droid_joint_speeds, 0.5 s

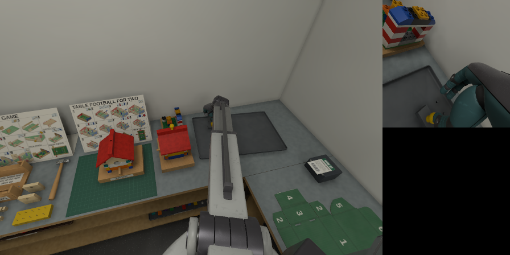R joints 42 80 184 20 -47 -46, 643 -466 119, -2 -13 -99, 99 -13 0, 34, tips 15 23 122, 24 72 123, 7 72 123, -9 31 78, -19 32 70. Torso joints 713. Base. Head -36 46. Camera 19 123 912, 56 -40 -72, -58 -81 0

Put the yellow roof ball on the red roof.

[0.04, -0.10, 0.039, -0.08, 0.14, 0.13, 0.64, 0.000, 0.000, 0.000, 0.000, 0.000, 0.000, 0.000, 0.000, 0.000, 0.000, 0.000, 0.000, 0.000, 0.000, 0.000, 0.000, 0.000, 0.000, 0.000, 0.00, 0.00]
